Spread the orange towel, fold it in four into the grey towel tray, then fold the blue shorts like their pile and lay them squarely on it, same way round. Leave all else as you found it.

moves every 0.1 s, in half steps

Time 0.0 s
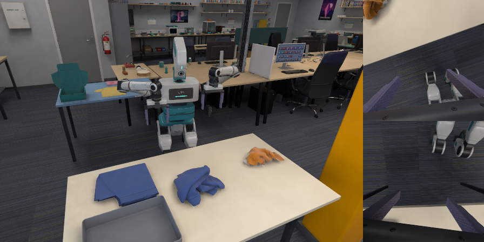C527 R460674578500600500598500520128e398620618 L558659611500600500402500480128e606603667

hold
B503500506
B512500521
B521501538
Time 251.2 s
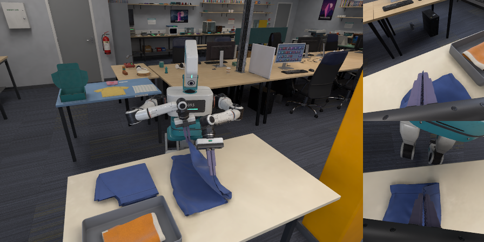C527 R513689544517599501598483514005e429642539 L539672444507572431401500490003e585637545

R515498503500496500500 L532498508500496500500 B501500485
R515498503500494500500 L534500507500494500500 B501500483
R517500503500494500500 L536500507502494500500 B502500482
R517500503500494500500 L540500508502494500500 B502500481
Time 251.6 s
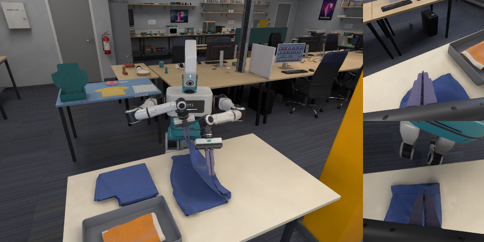C527 R512689544517599501598483512005e428642542 L537672444506572431400500491003e586636542

R521500504500494500500 L545500509500494500500 B502500480
R521500504500494500500 L547500511500492500500 B501500479
R521500504500492500500 L549500510500492500500 B501500479
R523500503500492498500 L551500510500492500500 B502500478
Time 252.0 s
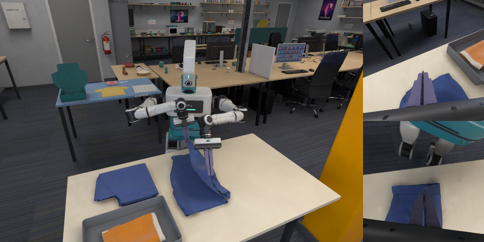C527 R512689545517599501598483512005e428641545 L535672444506572431400500492003e589636538

R525500503500492500500 L553500512500492500500 B502500477
R525500503500492500500 L555500511500492500500 B502500477
R526498505500492500500 L557500511500492500500 B502500477
R525498503500492500500 L557500511502490500500 B502500476
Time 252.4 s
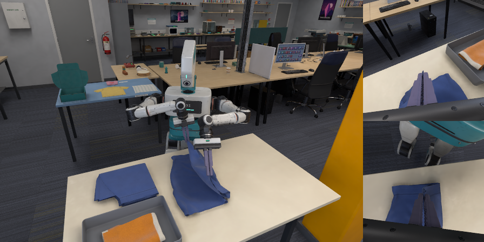C527 R512689545517599501598483511005e427641548 L535672444505572430400500492003e592637533

R525500503500492500500 L557500511502490500500 B502500476
R526500505500490498500 L558500513500492500500 B502500476
R527500505500490498500 L560500512500492500500 B502500476
R527500503500492500500 L559500510500490500500 B502500476
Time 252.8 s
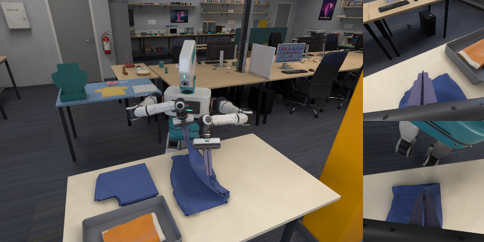C527 R511689545517598501598483511005e427641552 L534672444505572431400500493003e594637529

R527500503500492500500 L559500510500490500500 B502500477
R527498503500490500500 L562500512500490498500 B502500477
R527498503500490500500 L560500512500490500500 B502500477
R525500503500492500500 L557500511502492500500 B502500478
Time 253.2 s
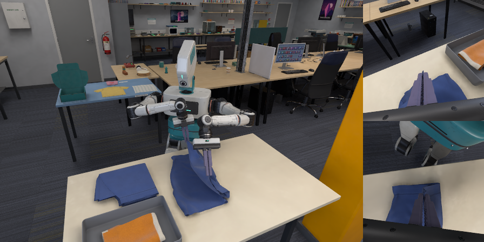C527 R511689545517599501598483511005e428641556 L534672444505572430400500492003e596637525

R525500503500492500500 L555500509502492500500 B502500479
R525500503500492500500 L555498509500492500500 B501500480
R523500503500492500500 L553498510500492500500 B501500481
R523500503498492500500 L551500510500492500500 B502500482
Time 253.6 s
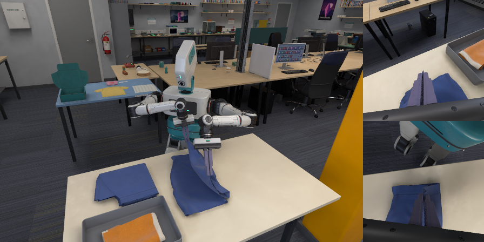C527 R512689545517599501598483511005e429640559 L535672444505572431400500492003e598638523

R521500502498492500500 L547500509500492500500 B502500482
R521500502500494500500 L544500507500492500500 B501500483
R519498502500494500500 L542500508500494500500 B501500485
R519500502500494500500 L542500508500494500500 B501500487
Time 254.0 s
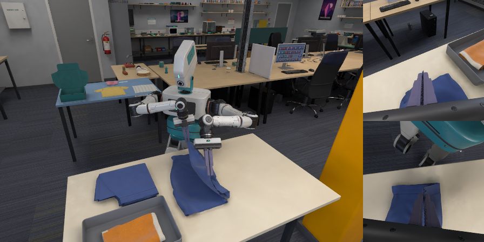C527 R512689545517599501598484512005e429640561 L536672444505572430400500492003e599638521

R519500502500494498500 L540500506500494500500 B501500488
R517500503500496498500 L534500507500494498500 B501500489
R513500502500496500500 L530500506502494498500 B501500491
R510500500500496500500 L526500505502496500500 B501500492
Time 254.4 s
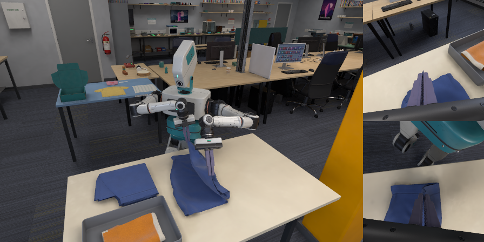C527 R513689545517599501598483512005e430640562 L537672444507572431400500491003e600639520

R510500500500496500500 L523500503500496500500 B500500494
R511500502 L519500504 B500500495
R506500501500498500500 L517500503500498500500
R504498499500498500500 L513500502 B500500499
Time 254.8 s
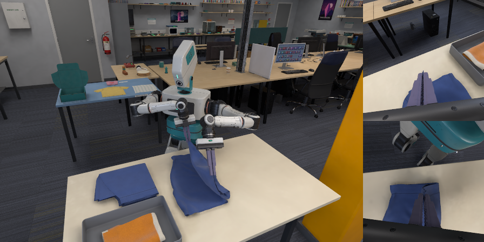C527 R513689545517599501598483514005e431640563 L539672444507572431401500490003e602639520

R504500499 L509500502500498500500
R504500501 L506500501
L504500499
R502500500 L504500499
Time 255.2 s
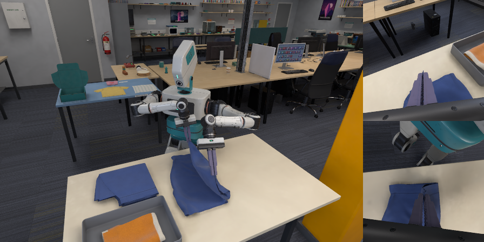C527 R514689545517599501598483514005e432640563 L540672444508572431401500489003e602639520

R502500500500498500500
hold
hold
hold
R495502497 L493502495502500500500
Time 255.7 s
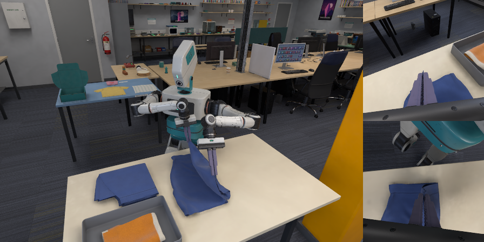C527 R514689545517599501597483515005e432640563 L541672444508572431401500489003e603639520

R489506494 L485504489
R482510491502498498500 L478508482504498497500
R480512490501496496500 L473512477505496497500
R475514489503496495500 L466516474506496499500
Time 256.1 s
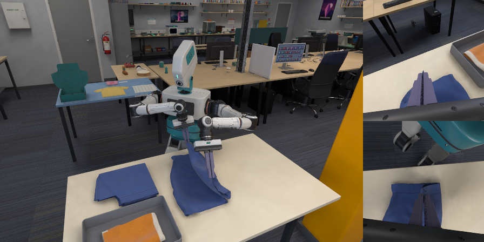C527 R511691543519598502597481516005e429642564 L536674441510574434401502487003e596639517

R473516489 L464520473506496499500
R475518489502498498500 L464522475507496496500
R477520488501496496500 L465524479507496496500
R478520490503496495500 L465528481506496499500
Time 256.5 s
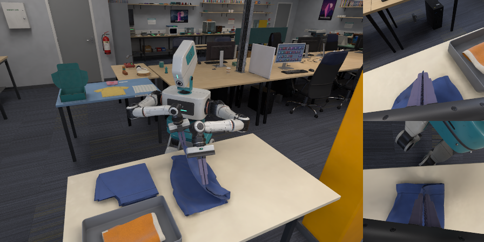C527 R506695540521598504596478518005e423646565 L528679435514578439401505484003e583639513

R478520492504496497500 L465532481506496499500
R480522494502496498500 L468536482505496497500
R480522492502498498500 L468542484505496497500
R482522493502498498500 L471544486506498499500
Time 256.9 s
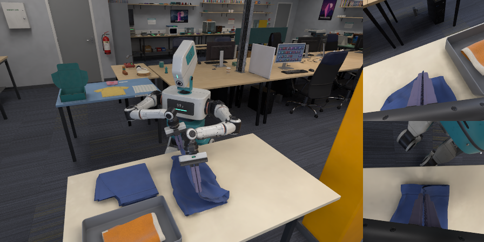C527 R501700539523597507595476520005e419650567 L521687431517581444402508481003e571641510

R485524495501496496500 L473544487506498499500
R487524495501496496500 L477544488505496497500
R487524495504498497500 L478544490505496497500
R487522497504498497500 L480546492505496497500
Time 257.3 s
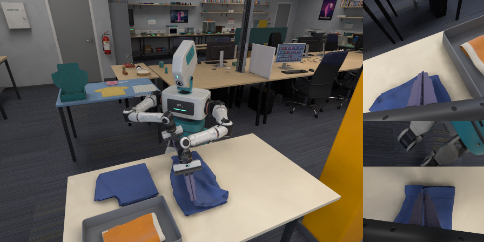C527 R498705537526596508594473522005e417654569 L516696429520583448403510479003e561645510

R489524498501496496500 L482548493506496499500
R491522498501496496500 L485544497506496499500
R493518497 L487538497505498497500
R496514499502498500500 L491530498504498497500
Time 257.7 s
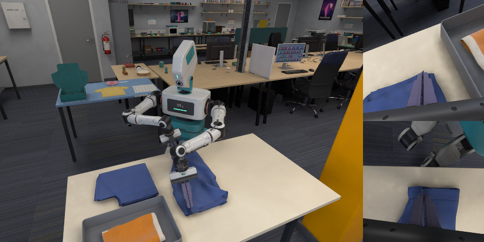C527 R496710537528595511592470524005e415658570 L512706428523585453404513476003e551649511

R498510498 L496522499502498500500
R500506500 L498510498
R500502500500500498500
hold
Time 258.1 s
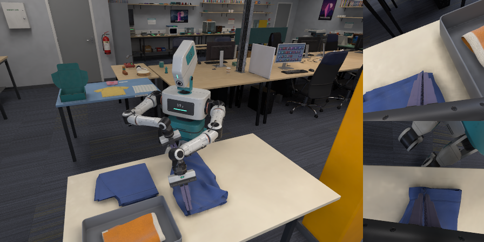C527 R495712537528595511592470524005e415659571 L511710427524586454404514476003e548650511

hold
hold
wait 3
L500502500
R498502500505498493500 L500508500
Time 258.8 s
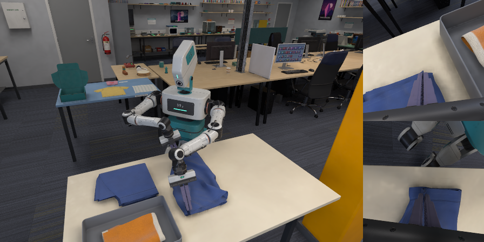C527 R495712537529595511592469524005e414659571 L511710427524586454404514476003e548650511

R498506500507498484510 L500514500500498500510
R496506499507500482503 L496514499502498500505
R493504497505500485515 L493510497502500500514
R493504497504500491500 L491506498498500500500
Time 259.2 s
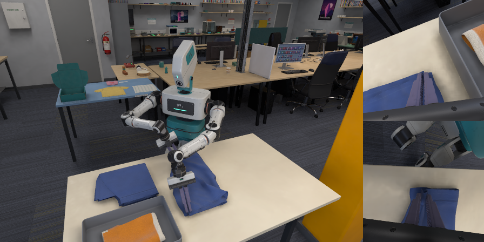C527 R494713536540590516587457523015e411664574 L510713427524586455404514475006e546652512

R489504496502500498507 L491504496496500501513
R489502494 L489500494498500502500
R489500494 L489500496498500502512
R487500495 L489500496496500503500
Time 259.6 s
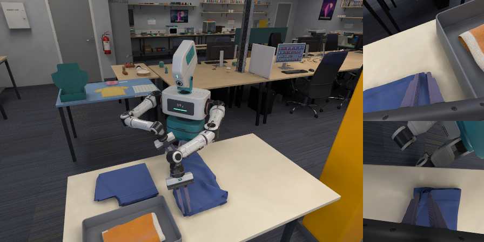C527 R492713535540590517587457523022e410664575 L508713426523586454404512475019e544652513

R486500493 L491500496497500505500
R486500493 L489500496497500505500
R486500493500500500503 L489500496496500503500
R486500493 L487500498496500503500
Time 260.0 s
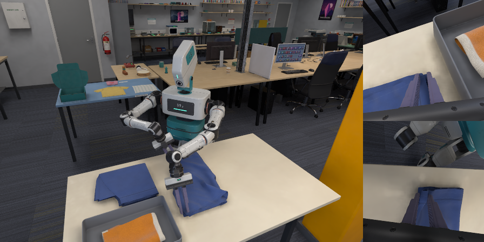C527 R489713534540590517587456524023e409664575 L505713425520585451404508474019e543652513

R489500494 L489500498496500503500
R489500494 L491500496496500503500
R486500493 L489498496497500505503
R486500493 L489498496
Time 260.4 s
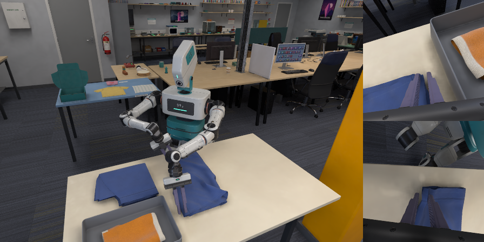C527 R486713532540590517587456524025e408664576 L503713425518584450404505474019e543652513

R489500494 L491500496498502502500
R493500495 L494500499498502502500
hold
hold
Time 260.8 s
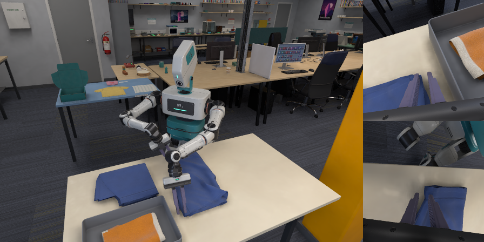C527 R484713531540590517587457524025e408664576 L502713425516584449403504475022e544652513

hold
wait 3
R498492498 L498492502
R493482497 L497482505
R489470496500502500500 L494472509
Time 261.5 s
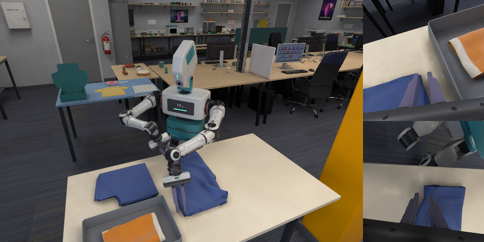C527 R484711531540590517587457524025e408663576 L502711425516584449403504475022e544652513

R487462495500502502500 L493464514
R482456493500502508500 L492458520502500502500
R480454494497502513500 L493456528505500503500
R480452494495504513500 L497456533507502505500
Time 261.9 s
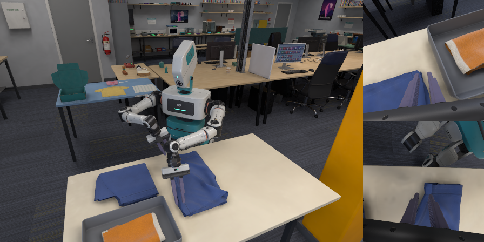C527 R480702530536592515590462522025e408656575 L500702429515585450403503475022e547647512

R479454496495504513500 L497458537509502504500
R479454498497502515500 L503460542509502504500
R480456500497502515500 L503464546509502504500
R484462501497502513500 L507468545509502502500
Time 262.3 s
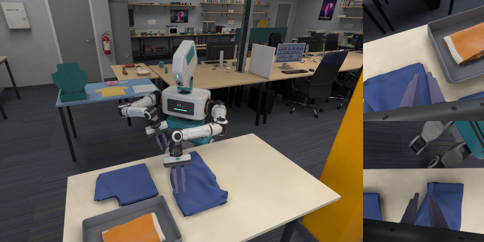C527 R476692529526596511594472521025e408648574 L500693439511588455403501477022e555642511

R486468501496502511500 L507474544507502503500
R490476500498502509500 L505480534505500503500
R494484501497502507500 L505486524504500501500
R496492501
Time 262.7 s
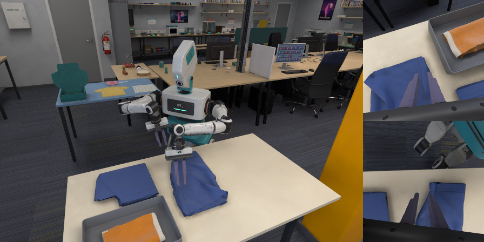C527 R473686530519598508596480520025e409643574 L502688447509590458402500478022e560640510

L501500504
hold
hold
hold
B500500495
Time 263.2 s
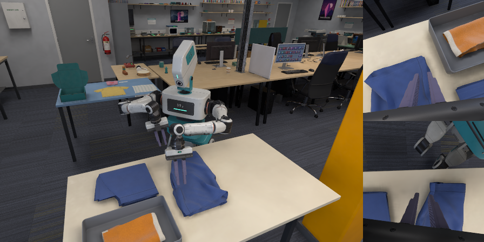C527 R473686530519598508596480520025e409643574 L502689447509590458402500478022e560640510

B500500487
B500500477
R498500500 L498500500 B500500468
B500500460
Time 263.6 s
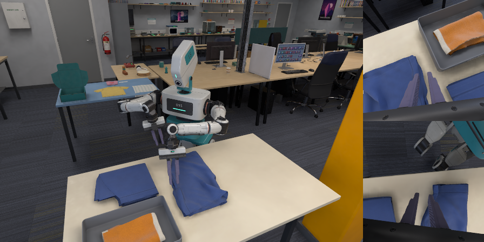C527 R467686532520598507597480514025e406643581 L490689448507590458401500485022e553640508

L498498500 B500500452
L498498500 B500500445
B500500438
L498500500 B500500433
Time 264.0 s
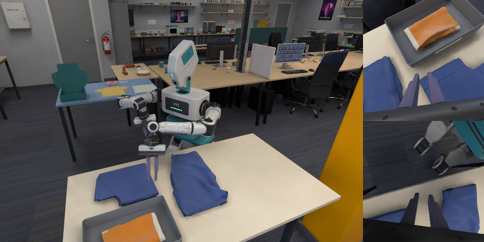C527 R452686542520598503598480498025e400643600 L461688455500591457400500502022e532640503

R498500502 B500500429
B500500425
B500500422
B500500421
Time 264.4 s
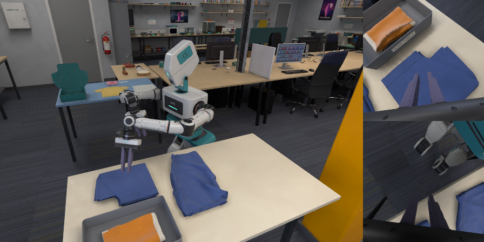C527 R435686559521598498595480475025e397643627 L423689472490590459403500524022e504640502

B500500421
B500500422
B500500424
B500500427
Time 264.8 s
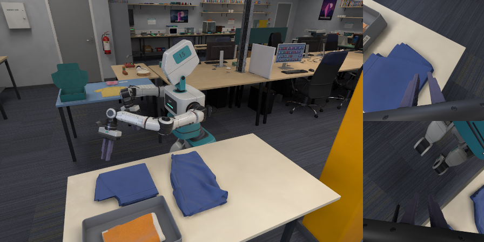C527 R423686577520598494587479456025e402643655 L393689494482590462410501544022e475640508

B500500431
B500500437
B500500443
B500500449
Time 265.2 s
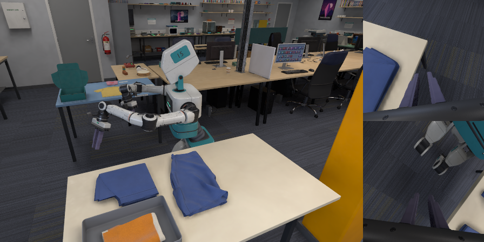C527 R415686599518598490575479437025e410643677 L367688525473590467423501563022e453640518

R500500498 B500500457
B500500466
R502500498 L502500498 B500500474
B500500483
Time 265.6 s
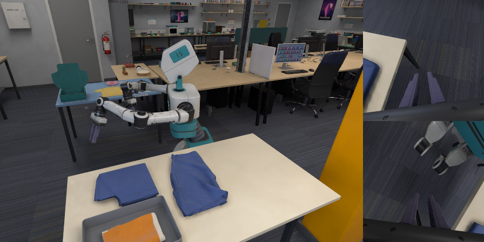C527 R413686610517598488567479429025e417643688 L357688542470590470430501572022e442640526

L501500496 B500500492
R500500498 B505500499
B515500501
B528500500
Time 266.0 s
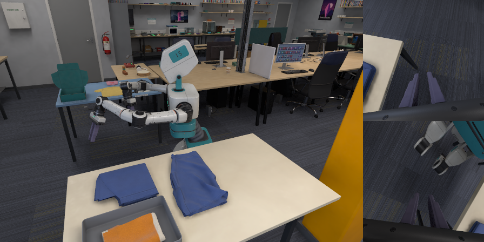C527 R410686610516598488567480428025e415643689 L354688543469590470431500573022e438640526

B539500500
B548500500
B556500500
B561500500
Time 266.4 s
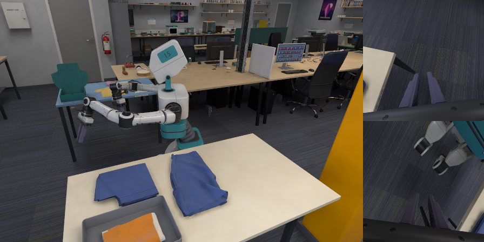C527 R390686608516598488567480428025e395643686 L333688541469590471431500573022e418640523

B563500500
B562500500
B559500501
B553500501
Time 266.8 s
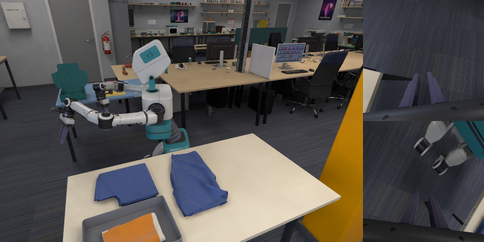C527 R365686605517598488567480428025e367643683 L309689538469590471431500573022e391640520

B546500500
B537500500
B526500500
B513500500
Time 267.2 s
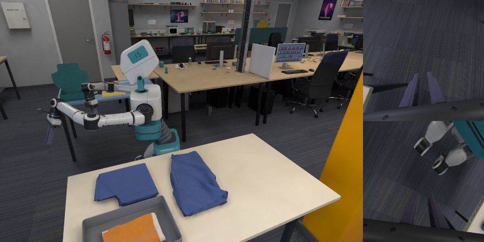C527 R346686603517598488567479428025e350643681 L290689535469591470431500573022e374640518

B503500501
B499500505
B500500511
B501500518
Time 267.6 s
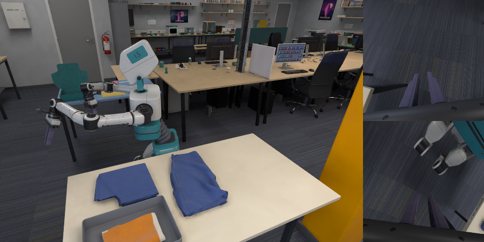C527 R345686601517598488568480430025e348643679 L290688533470590470430500571022e375640517

B502500523
L502500500 B502500529
B503500534
L502500498 B503500540
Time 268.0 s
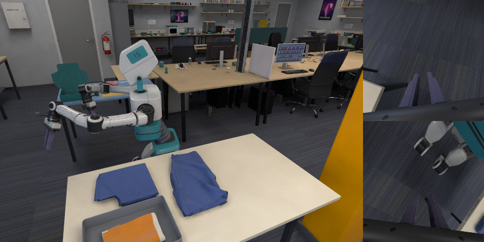C527 R346686592518598489574480436025e343643670 L297688519472590467424500565022e383640510

B503500545
R502500498 B503500550
L500500500 B503500554
B503500558
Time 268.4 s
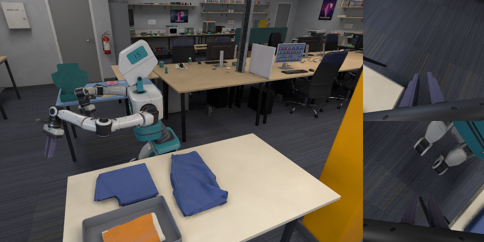C527 R349686576519598492583480448025e334643653 L312688497478590464415500553022e398640502

R500500500500498500500 L500500500500498500500 B504501562
L502500500 B504501567
L502502498 B504500570
B504500573
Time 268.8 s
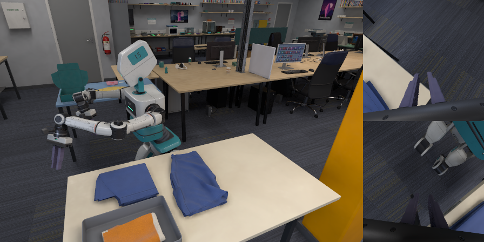C527 R357686557521598497592480466025e327643629 L337689472486590460406500534022e421640494

B504500576
B504500578
B505500580
B505501581
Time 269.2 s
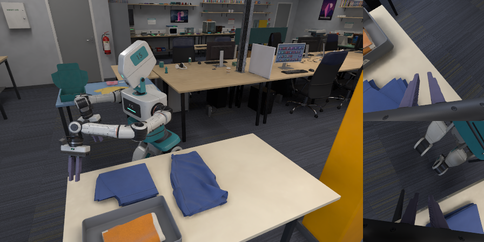C527 R372686537521598502597480489025e325643600 L373689449496590457401500510022e449640491

B505501582
B505500583
B505500584
R500500500 B505500584
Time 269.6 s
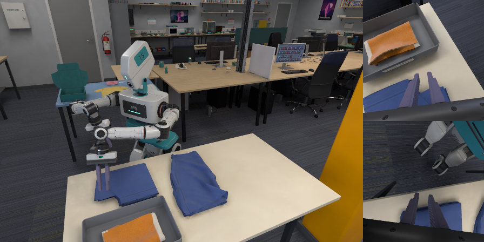C527 R392686520520598507597480515025e331643569 L416689435507590458401500484022e478640495

B505501583
B504501581
B504500580
B504500579
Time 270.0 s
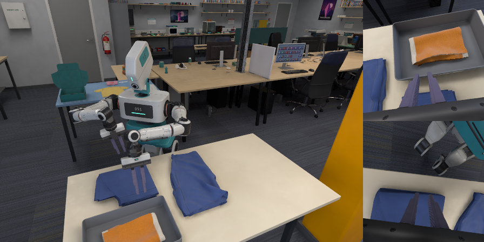C527 R416686509517598512590480539025e345643541 L460689433517590461408500460022e506640506

B505500576
B505500573
B504500571
B504501568
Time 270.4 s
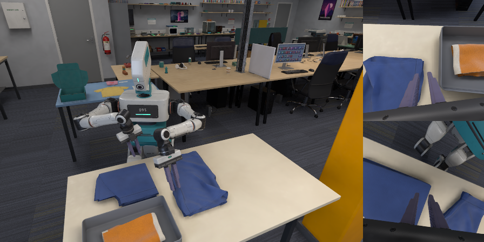C527 R439686504514598515579480558025e363643519 L499689441526590466420500440022e527640522

B504501564
B503500559
B503500555
L498498500 B503500551
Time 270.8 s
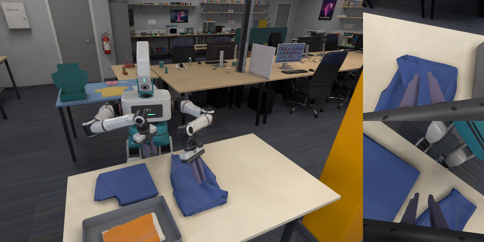C527 R459686505511598518567480572025e381643505 L530688453532590471433500426022e542640539

B503500546
B502500541
R498500500 B502500536
B502500530
